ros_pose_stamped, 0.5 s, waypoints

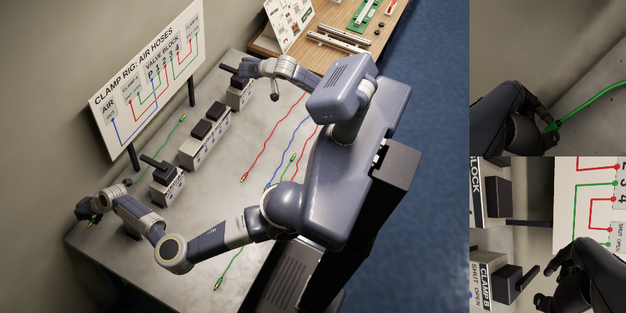R 489 -361 257, 36 -61 -71, 86 51 0, 15, tips 15 25 125, 15 68 125, 6 43 74, -10 40 66, -21 39 59. L 693 373 67, 0 26 -97, -100 0 0, 2, tips 15 -35 124, 16 -59 126, 7 -44 64, -10 -41 58, -21 -41 52. Base. Camera -19 683 1357, 27 -51 -82, -87 -49 2
right_pose: {position: {x: 0.4890, y: -0.3610, z: 0.2568}, orientation: {x: 0.458, y: 0.803, z: -0.189, w: 0.332}}
right_gripper: {position: 0.0154}
right_thumb: {thumb_x: 0.0147, thumb_y: 0.0253, thumb_z: 0.1245}
right_index: {index_x: 0.0152, index_y: 0.0680, index_z: 0.1255}
right_middle: {middle_x: 0.0062, middle_y: 0.0435, middle_z: 0.0742}
right_ring: {ring_x: -0.0097, ring_y: 0.0401, ring_z: 0.0664}
right_little: {little_x: -0.0215, little_y: 0.0389, little_z: 0.0595}
left_pose: {position: {x: 0.6932, y: 0.3725, z: 0.0675}, orientation: {x: -0.702, y: 0.700, z: 0.092, w: 0.095}}
left_gripper: {position: 0.0022}
left_thumb: {thumb_x: 0.0149, thumb_y: -0.0346, thumb_z: 0.1241}
left_index: {index_x: 0.0155, index_y: -0.0594, index_z: 0.1259}
left_middle: {middle_x: 0.0066, middle_y: -0.0442, middle_z: 0.0644}
left_ring: {ring_x: -0.0095, ring_y: -0.0410, ring_z: 0.0576}
left_little: {little_x: -0.0214, little_y: -0.0407, little_z: 0.0523}
base: {forward: 0.0000, left: 0.0000, turn_left: 0.000}

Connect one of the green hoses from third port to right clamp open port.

right_pose: {position: {x: 0.4882, y: -0.3606, z: 0.2572}, orientation: {x: 0.458, y: 0.803, z: -0.189, w: 0.332}}
right_gripper: {position: 0.0156}
right_thumb: {thumb_x: 0.0147, thumb_y: 0.0253, thumb_z: 0.1246}
right_index: {index_x: 0.0150, index_y: 0.0683, index_z: 0.1255}
right_middle: {middle_x: 0.0061, middle_y: 0.0435, middle_z: 0.0743}
right_ring: {ring_x: -0.0097, ring_y: 0.0402, ring_z: 0.0666}
right_little: {little_x: -0.0213, little_y: 0.0389, little_z: 0.0595}
left_pose: {position: {x: 0.6515, y: 0.3452, z: 0.1751}, orientation: {x: -0.702, y: 0.700, z: 0.093, w: 0.094}}
left_gripper: {position: 0.0005}
left_thumb: {thumb_x: 0.0169, thumb_y: -0.0497, thumb_z: 0.1191}
left_index: {index_x: 0.0186, index_y: -0.0452, index_z: 0.1207}
left_middle: {middle_x: 0.0066, middle_y: -0.0449, middle_z: 0.0628}
left_ring: {ring_x: -0.0102, ring_y: -0.0437, ring_z: 0.0556}
left_little: {little_x: -0.0214, little_y: -0.0417, little_z: 0.0513}
base: {forward: 0.0001, left: 0.0000, turn_left: 0.000}
